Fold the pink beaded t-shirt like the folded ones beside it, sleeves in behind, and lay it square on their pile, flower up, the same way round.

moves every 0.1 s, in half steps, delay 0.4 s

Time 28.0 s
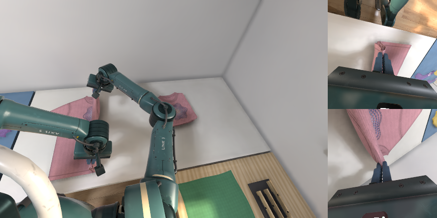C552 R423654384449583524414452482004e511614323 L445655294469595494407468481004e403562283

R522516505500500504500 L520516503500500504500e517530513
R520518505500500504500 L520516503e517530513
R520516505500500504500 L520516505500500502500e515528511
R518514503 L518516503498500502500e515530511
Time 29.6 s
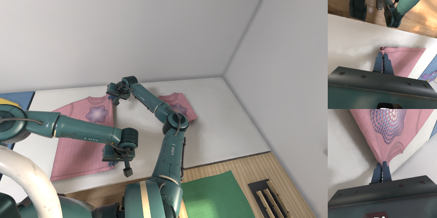C552 R440668387441578523419444483004e524624319 L462669298461592492410460482004e414592294

hold
hold
hold
R500496500500500500540 L500498500500500500540
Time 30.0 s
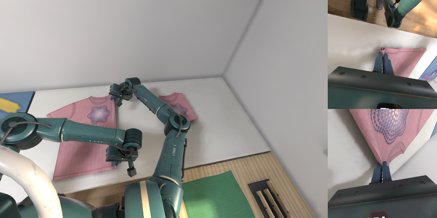C552 R442670388441577522420443483004e525625319 L464670298460591492411459482004e414602296

R500492500500500498540 L500494500500500498540
R502490500500500496540 L500492500500500496540
R502492500500500494536 L502490500500500494535
R502492500502500492500 L502490500502500492500
R504488500502500492500 L502488500503500490500
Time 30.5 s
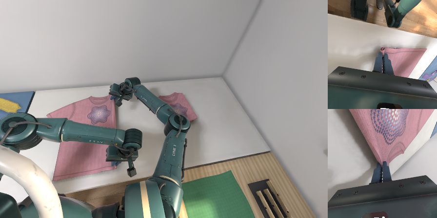C552 R442670388441577522420443483004e525625319 L464670298460591492411459482006e414602296

R504484500503500490500 L502484500503500488500
R506480500503500486500 L502478502503500488500
R508472498503500484500 L500472502503500486500
R512466499503500484500 L498468500503500484500
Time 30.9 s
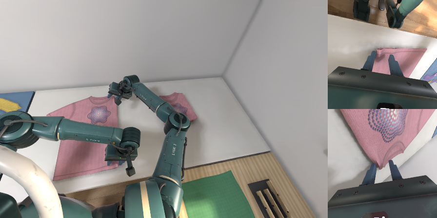C552 R442668388444580523417447483041e525623320 L464668298464593493409463482042e411601296

R516462495503500482500 L492462500503500482500
R516462493503500482500 L490460501503500482500
R510474495 L494474502
L498492500500500498500
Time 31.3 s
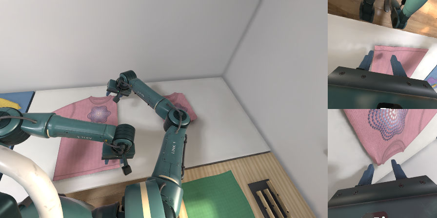C552 R444663388452584525412455482050e524618321 L465663298473596495406473481050e406598297

hold
hold
hold
hold
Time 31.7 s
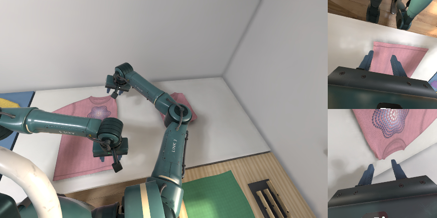C552 R447655387461588527408466481050e524612321 L463656299485599497403484481050e397595297

R514492495498498496500 L478494497500500498500
R529484487496498492500 L456486494502500496500
R535478482496498492500 L444482495502500496500
R539478478497498490500 L442482497502500496500
R543478476497498490500 L438482499502500496500
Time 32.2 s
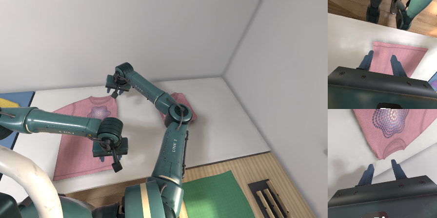C552 R447655387461588527408465481050e524612321 L463656299484599497403484481050e397595297

R542478470495498490500 L434482501502500494500
R542476466495498488500 L432482504502500494500
R540478464495498486500 L431480508504500494500
R536484458495498486500 L431482512504500494500
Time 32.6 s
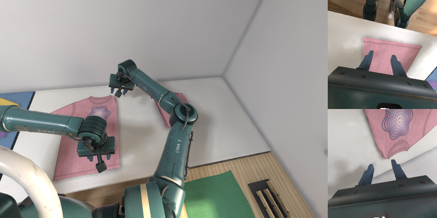C552 R454651383467591524406471481050e529609320 L452652298488599499403488481050e384593296

R529488451495498486500 L431484514502500494500
R521494445495498488500 L435486519502500494500
R517498439493498488500 L437488523504498494500
R516500429493498490500 L440492529506498496500
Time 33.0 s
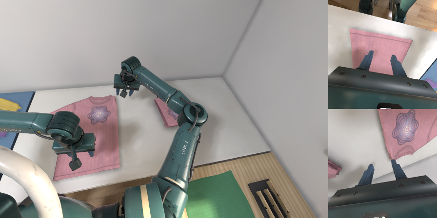C552 R464646376475595521404479480050e536605317 L437648299492600502402493480050e367592291

R514500419493500490500e527490485 L444494535508500498500
R515500413493500490500e525488485 L446496545508500500500
R513500409493498490500e523488485 L443496555510500503500
R511502410493498490500 L443498565510500503500
